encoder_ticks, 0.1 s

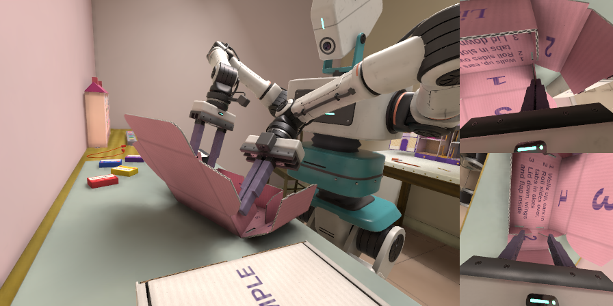R joints 132 32 -126 114 -77 59 -28, 467 -130 896, 29 5 -96, 94 17 29, 63. L joints 108 19 -112 121 -124 92 -61, 499 102 876, 70 22 -68, -26 96 5, 2. Torso joints 250. Base. Camera 767 433 1072, -56 -80 -21, -82 56 6
3549,2414,610,3350,1174,2719,1728,63,3281,2262,776,3427,637,3096,1357,2,250,0,0,2048

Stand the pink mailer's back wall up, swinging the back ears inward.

3544,2414,603,3356,1160,2709,1739,64,3264,2154,698,3461,538,3215,1531,0,249,0,0,2048
